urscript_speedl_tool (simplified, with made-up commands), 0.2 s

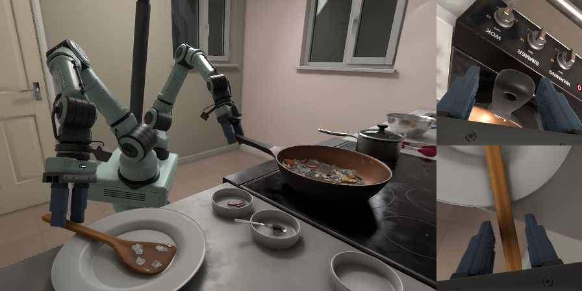R -303 316 461, 1 89 -45, -25 -43 -87, 38. L 71 268 879, 33 82 -47, 51 26 82, 70. Camera 1277, 1 31 95, 100 -2 0

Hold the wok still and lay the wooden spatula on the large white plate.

right: speedl(in_tool([0.000, 0.013, -0.151, 0.04, 0.01, 0.02]), a=5)
right: rq_move(92)
left: speedl(in_tool([0.003, 0.002, -0.039, 0.00, 0.00, 0.00]), a=5)
left: rq_move(65)
